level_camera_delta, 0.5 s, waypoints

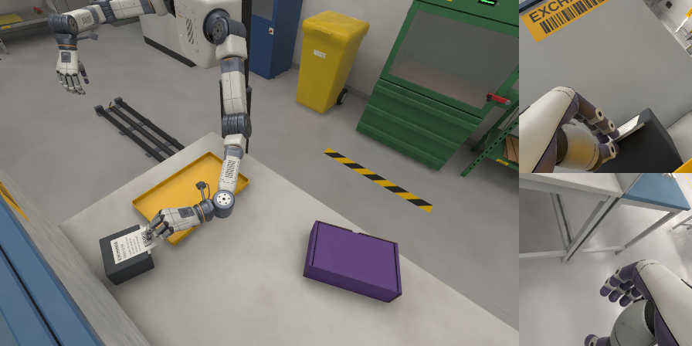R -685 615 984, -1 99 13, 6 14 -99, 52, tips 15 13 124, 21 80 125, 4 80 126, -13 81 121, -28 83 109. L -261 700 368, -71 57 -41, 50 82 29, 1, tips 15 -38 125, 24 -53 126, 7 -54 126, -10 -40 66, -21 -39 60. Base. Camera 1663, 6 74 67, 100 -8 0

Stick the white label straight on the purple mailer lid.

R500500500500500500499t500500500i500501500r500500500l500500501 L499501500500500500499t502485494i498510496m499508496r500500495l501500496
